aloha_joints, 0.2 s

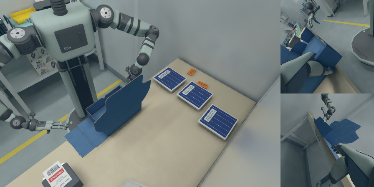R joints 72 72 28 102 -39 -25 -126, 318 -260 779, 26 40 -88, 44 76 48, 81, tips 13 -31 88, 18 110 90, 3 110 91, -11 111 87. L joints 47 59 112 118 60 12 -125, 347 174 815, -2 16 -99, -18 97 16, 7, tips 12 -37 105, 18 -56 103, 3 -56 104, -11 -57 102. Torso joints 770. Base. Camera 991 -182 1710, -53 37 -76, 56 83 2
[0.820, 1.029, 1.958, 2.057, 1.049, 0.205, -2.175, 0.08, 0.012, -0.037, 0.105, 0.018, -0.056, 0.103, 0.003, -0.056, 0.104, -0.011, -0.057, 0.102, 1.264, 1.261, 0.496, 1.781, -0.682, -0.439, -2.207, 1.00, 0.013, -0.031, 0.088, 0.018, 0.110, 0.090, 0.003, 0.110, 0.091, -0.011, 0.111, 0.087, 0.770, 0.000, 0.000, 0.000]

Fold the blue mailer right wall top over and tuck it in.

[0.812, 1.014, 1.943, 2.035, 1.053, 0.230, -2.183, 0.10, 0.012, -0.042, 0.104, 0.018, -0.065, 0.105, 0.003, -0.058, 0.105, -0.011, -0.058, 0.102, 0.910, 1.111, 0.633, 1.507, -1.001, -0.520, -2.068, 1.00, 0.013, -0.031, 0.088, 0.018, 0.110, 0.090, 0.003, 0.111, 0.091, -0.010, 0.111, 0.087, 0.769, 0.000, 0.000, 0.000]
